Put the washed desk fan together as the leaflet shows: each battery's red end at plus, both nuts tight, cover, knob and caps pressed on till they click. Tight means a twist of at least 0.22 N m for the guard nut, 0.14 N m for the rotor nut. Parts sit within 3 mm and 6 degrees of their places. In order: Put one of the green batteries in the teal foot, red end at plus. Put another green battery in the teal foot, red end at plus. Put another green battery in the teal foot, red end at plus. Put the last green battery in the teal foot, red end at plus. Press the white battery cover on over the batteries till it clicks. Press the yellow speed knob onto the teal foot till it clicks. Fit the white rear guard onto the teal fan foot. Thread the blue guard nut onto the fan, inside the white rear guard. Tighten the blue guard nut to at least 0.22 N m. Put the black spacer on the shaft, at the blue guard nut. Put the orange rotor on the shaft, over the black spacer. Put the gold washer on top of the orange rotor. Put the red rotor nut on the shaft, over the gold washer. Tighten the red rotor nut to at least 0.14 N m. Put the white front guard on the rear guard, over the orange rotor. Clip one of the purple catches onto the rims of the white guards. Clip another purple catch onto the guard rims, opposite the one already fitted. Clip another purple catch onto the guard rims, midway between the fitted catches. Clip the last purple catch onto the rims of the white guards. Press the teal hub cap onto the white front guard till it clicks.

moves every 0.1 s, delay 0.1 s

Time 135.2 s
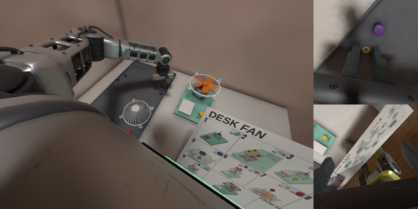C557 R594512258500600500538500408110e608481191 L507622363500600500400500494020e445541337 E532557

hold
L500501500500500500497
hold
L500501500500500500497
hold
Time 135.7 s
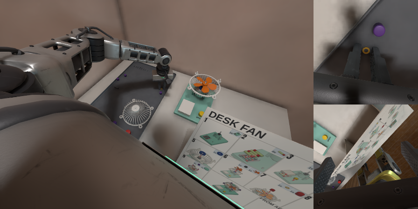C557 R594512258500600500538500408110e608481191 L507622363500600500400500494014e445541337 E532557

L500501500500500500497
hold
L499501500500500500497
hold
hold
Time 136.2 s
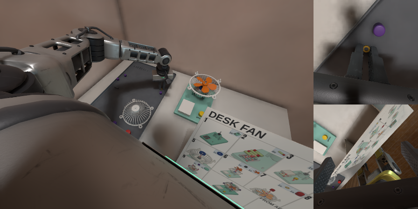C557 R594512258500600500538500408110e608481191 L507622363500600500400500494011e445541337 E532557

hold
L501495499500500500495
L503486498
L511470497
L518458495
